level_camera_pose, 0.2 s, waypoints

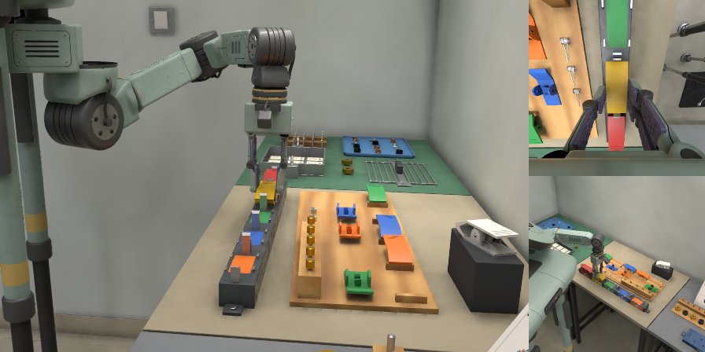R 9 276 1046, -1 100 -1, -99 -1 12, 33. Base. Camera 350, 0 25 97, 100 -1 0
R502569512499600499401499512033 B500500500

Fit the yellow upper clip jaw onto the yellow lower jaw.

R502569511499600499401499512000
